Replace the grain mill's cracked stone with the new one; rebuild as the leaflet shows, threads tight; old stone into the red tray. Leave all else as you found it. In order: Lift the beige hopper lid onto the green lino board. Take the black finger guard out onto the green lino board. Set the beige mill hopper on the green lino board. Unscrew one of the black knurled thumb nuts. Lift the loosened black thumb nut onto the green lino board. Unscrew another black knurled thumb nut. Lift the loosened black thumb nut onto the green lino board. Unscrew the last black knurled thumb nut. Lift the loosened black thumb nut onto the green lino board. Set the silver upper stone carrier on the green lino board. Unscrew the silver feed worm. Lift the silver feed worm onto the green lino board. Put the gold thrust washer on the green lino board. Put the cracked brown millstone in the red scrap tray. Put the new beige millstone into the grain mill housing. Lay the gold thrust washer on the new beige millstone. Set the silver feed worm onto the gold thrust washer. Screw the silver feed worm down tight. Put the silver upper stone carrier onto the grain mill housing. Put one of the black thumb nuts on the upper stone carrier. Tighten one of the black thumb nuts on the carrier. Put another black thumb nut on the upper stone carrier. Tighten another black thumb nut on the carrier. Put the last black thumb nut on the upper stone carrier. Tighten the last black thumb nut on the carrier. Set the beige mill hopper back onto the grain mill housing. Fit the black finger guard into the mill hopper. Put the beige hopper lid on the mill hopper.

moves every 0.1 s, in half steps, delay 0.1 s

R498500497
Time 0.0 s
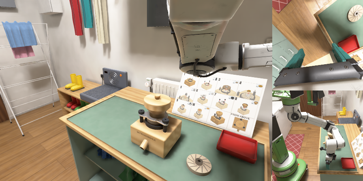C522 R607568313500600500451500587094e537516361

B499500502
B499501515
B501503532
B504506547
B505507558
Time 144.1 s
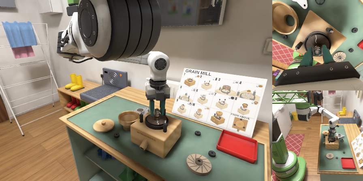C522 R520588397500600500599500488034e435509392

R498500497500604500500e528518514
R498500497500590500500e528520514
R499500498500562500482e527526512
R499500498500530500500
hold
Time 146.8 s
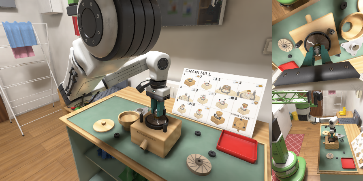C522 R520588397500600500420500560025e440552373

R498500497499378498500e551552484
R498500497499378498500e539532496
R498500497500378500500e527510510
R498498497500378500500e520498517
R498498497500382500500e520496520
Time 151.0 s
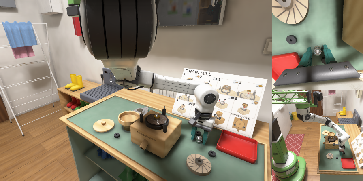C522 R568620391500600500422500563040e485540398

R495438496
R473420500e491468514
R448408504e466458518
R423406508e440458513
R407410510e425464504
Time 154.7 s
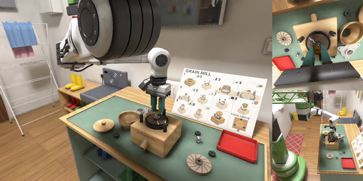C522 R522583396500600500421500562025e436518390

R583520468e611534554
R596540461e627544549
R600556457e632556536
R597566460e627560522
R591576464e619562508
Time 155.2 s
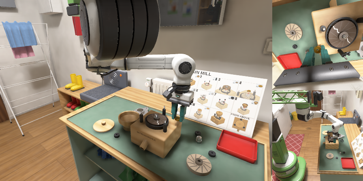C522 R546594387500600500421500562025e462528400

R580584467e608562497
R562594473e586562485
R541598482e566560478
R520586490e543550478
R505568496e528538481
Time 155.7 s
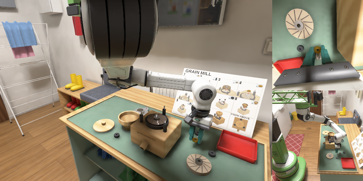C522 R561617381499600500421500562025e479541396

R500544500e520526487
R499526498e520518490
R499512498
hold
hold
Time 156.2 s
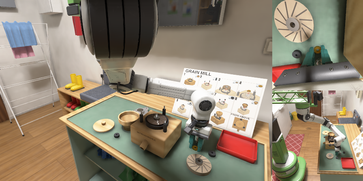C522 R561624381500600500421500562025e479544395

R499500498500500500515
hold
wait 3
R498500497
R498498497
R498488497
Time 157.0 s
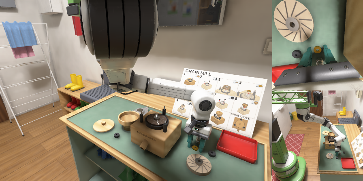C522 R561624381500600500421500562040e479544395

R499476498
R499456498
R494438499500500500504
R479418506e496468518
R460406513e476456521
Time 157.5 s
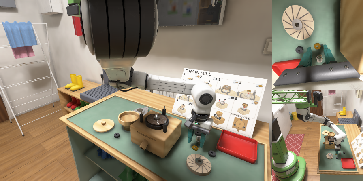C522 R560613381500600500421500562040e476538398

R440406520e455452516
R424412525e436454508
R412420529e424456499
R406426531e421456492
R402432533e418456484
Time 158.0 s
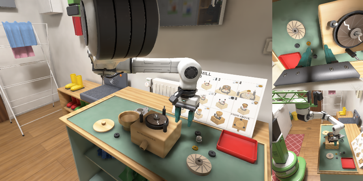C522 R542590388501600500422500562044e454524398

R402442536e420460477
R411464532
R428484524
R460504513
R485518504
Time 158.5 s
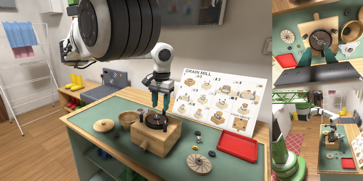C522 R520580396500600500421500562044e433516389

R499518498
R499508498
hold
R499502498
hold
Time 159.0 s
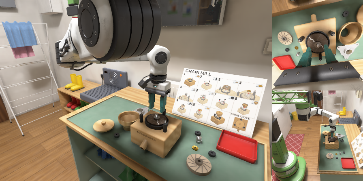C522 R519582397500600500422500562044e433517389

hold
hold
R499520496
R498540497
R499550498
R499546498
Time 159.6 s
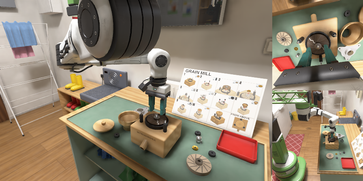C522 R519588397500600500421500562044e434521388

R499532498
R499516498500498500476e529514516
hold
hold
hold
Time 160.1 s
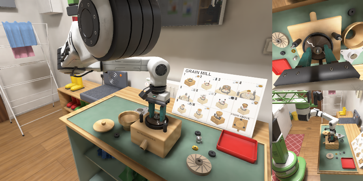C522 R520594397500600500421500561041e434523388

hold
hold
hold
hold
R498486497
R498470497
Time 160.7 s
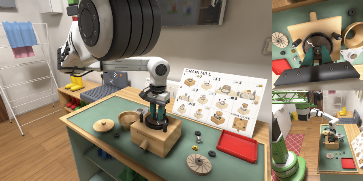C522 R520593397500600500421500561028e434522388

R499452498
R499438498
R499432498
R503436498e529474528
R525452494e553484540
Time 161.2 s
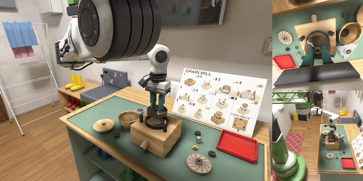C522 R520578397500600500421500561028e434515390

R556470488e580500553
R590492483e614518562
R609508478e638526561
R619522475e651532551
R620528477e649534538
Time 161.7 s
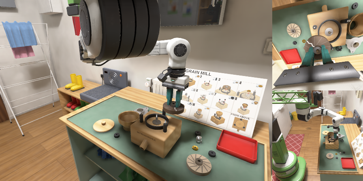C522 R543577393500600500421500561028e458516402

R620532477e646534525
R618534477e644534512
R618538477e641530501
R616540478
R615544476
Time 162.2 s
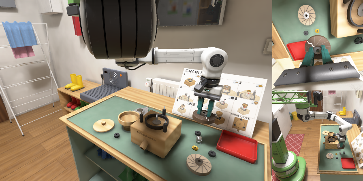C522 R574587387499600500421500561028e492522405

R613546477
R612550479e627528462
R606556481e621526454
R586558485e603530450
R562556489e580532453
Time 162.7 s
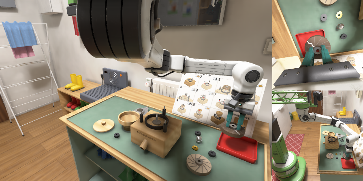C522 R603601382499600499421500561028e520528396

R532542496e551526464
R509526498e530520477
hold
R497500500
hold
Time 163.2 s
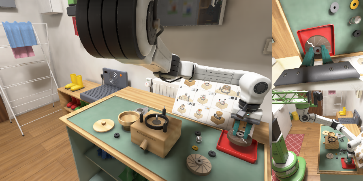C522 R607608381500600500421500561028e524531393

hold
hold
R498512497
R498530497500502500500
R498542497
R498542497
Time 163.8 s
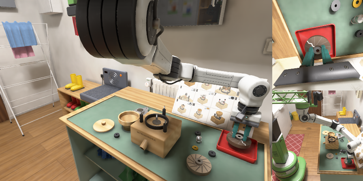C522 R607614381500600500421500562028e524534392

R498532497
R498518497
R498506497
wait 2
R496496498
hold
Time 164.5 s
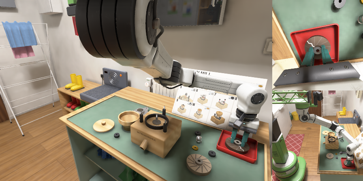C522 R607619381500600500421500562028e524536390

R498496497
hold
R499498496500500500516
hold
hold
hold
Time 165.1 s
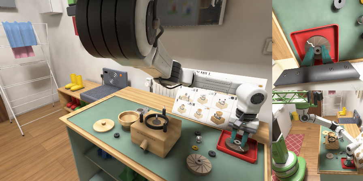C522 R607619381500600500421500562035e524536390

hold
hold
hold
R499488498
R498470497
R479450488502500499500
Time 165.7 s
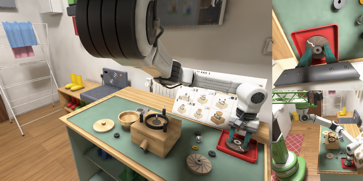C522 R607616381500600500421500562044e524535391

R452438476
R422440463e451492524
R402452453e437498522
R389468446e426508518
R384480442e424514512
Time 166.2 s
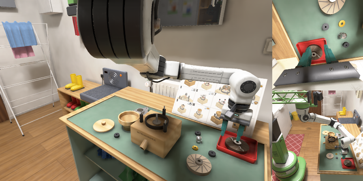C522 R587603372501600501421500562044e506532399

R381488442e422516506
R380496443e420518500
R393514448e430524493
R411530454e442526489
R444534469
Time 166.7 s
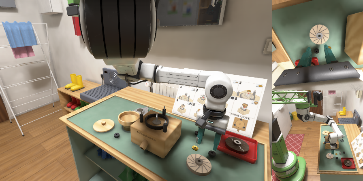C522 R559604360501600501421500562044e485536399

R475528486
R494520495
R498512497
hold
hold
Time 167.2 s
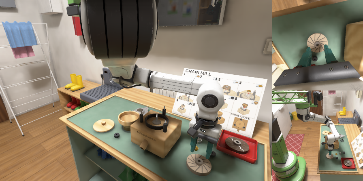C522 R556608358500600500421500562044e482538398

hold
hold
hold
R499500496
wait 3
R500520497
R500542497
R500552497
R498548497
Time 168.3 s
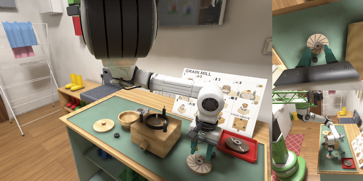C522 R556614358500600500421500562044e483542396

R498532497
R498516497500500500476
hold
hold
hold
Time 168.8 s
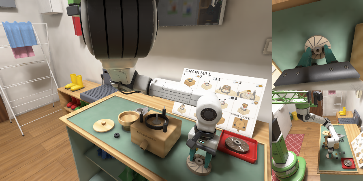C522 R556620358500600500421500562043e482544395

hold
hold
hold
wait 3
R499484496
R499462498e513484510
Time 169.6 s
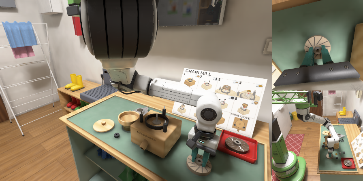C522 R556620358500600500421500562028e482543395

R496428501e510468520
R490400507e501456524
R476386521e482446526
R462384536e461438524
R447392552e439434518
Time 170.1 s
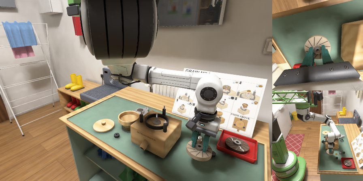C522 R552597362500600500421500562028e477530402

R435404564e422434509
R425422576e402440496
R418440584e397448482
R412460589e400462470
R412480589e411474464
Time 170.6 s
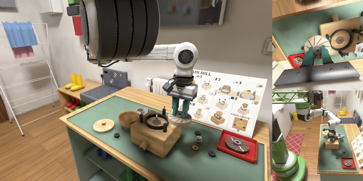C522 R534576381500600500422500562028e448513398

R425508576500500500500e438498467
R442532559e470516477
R468536531e499520496
R487524510
R499512498
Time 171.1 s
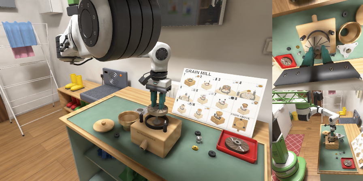C522 R520580397500600500422500562028e433512390

R500506497
hold
hold
hold
R498500497
R496504498
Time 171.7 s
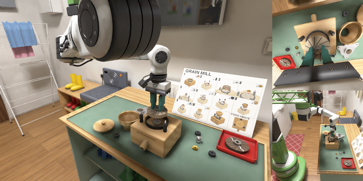C522 R520582397500600500422500562028e434513390

R496508498
R498508497
R499508498
R499510498
R499510498
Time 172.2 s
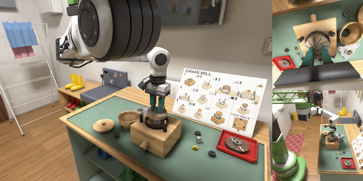C522 R519585397500600500422500562028e434515390

R498508497
R499508498
R499508498
R499508498
R498508497
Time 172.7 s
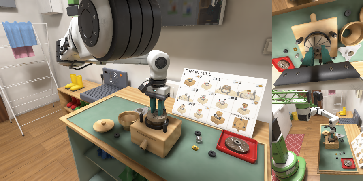C522 R519587397500600500422500562028e434516389

R499510498
R499510498
R499510498
R498508497
R498508497
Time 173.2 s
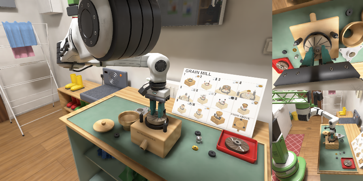C522 R519590397500600500422500562028e434518389

R499508498
R499510498
R499510498
R498508497
R499508498
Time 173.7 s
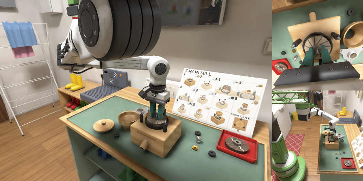C522 R519593397500600500422500562028e434520389

R499506498
hold
hold
hold
R499502498500500500516
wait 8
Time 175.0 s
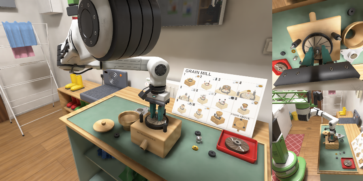C522 R519594397500600500422500562037e434520389

hold
R499498498
R499492498
R499482498
R498464497
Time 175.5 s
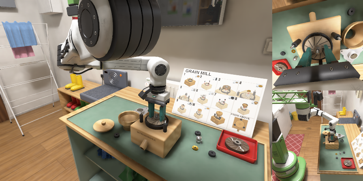C522 R519593397500600500422500562044e434519389

R502450496500500500496
R526456488e552488539
R553476478
R579506468
R594530462
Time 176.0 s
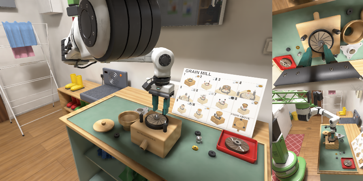C522 R527584394500600500422500562040e444517396

R602550459
R597558460e633554527
R591566462e626554515
R585572466e615556503
R568574471
